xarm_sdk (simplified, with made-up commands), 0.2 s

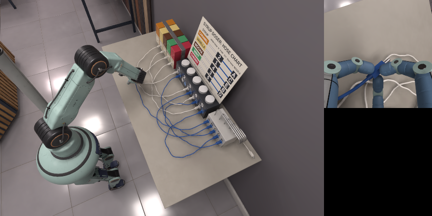R 457 345 73, -3 66 -75, 84 42 34, 13, tips 0 -15 132, 10 5 130, -14 8 133. Base. Camera 317 -497 1086, 19 45 -87, 92 -40 -1
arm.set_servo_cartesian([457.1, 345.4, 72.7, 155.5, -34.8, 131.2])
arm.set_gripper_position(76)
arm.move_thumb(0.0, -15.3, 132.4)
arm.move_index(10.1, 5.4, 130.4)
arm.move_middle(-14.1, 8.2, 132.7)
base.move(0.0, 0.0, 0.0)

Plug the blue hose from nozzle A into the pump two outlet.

arm.set_servo_cartesian([475.3, 321.6, 80.7, 155.5, -34.8, 121.7])
arm.set_gripper_position(0)
arm.move_thumb(0.0, -11.9, 130.6)
arm.move_index(9.5, 4.9, 129.9)
arm.move_middle(-11.3, 4.8, 130.7)
base.move(-0.2, 0.0, 0.0)
